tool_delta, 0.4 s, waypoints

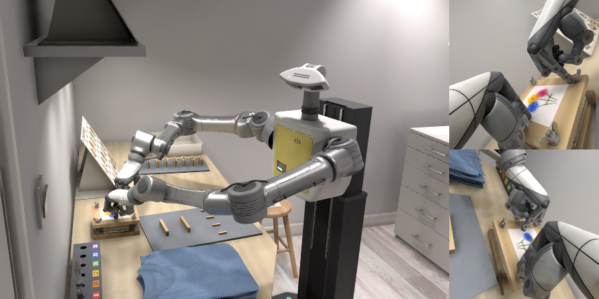R -339 691 1531, 1 100 0, -49 1 -87, 0, tips 23 48 87, 19 51 134, 7 47 80, -11 43 71. L -367 702 1421, -28 93 23, 86 35 -37, 0, tips 22 -47 87, 19 -51 134, 7 -47 81, -11 -44 71. Base. Camera 772, 1 30 95, 100 -2 0

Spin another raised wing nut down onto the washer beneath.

R472493501500500500500t500500500i500501501m500500500r501500500 L498507519497500499500t500500500i498489502m500500500r500500500 B500500500
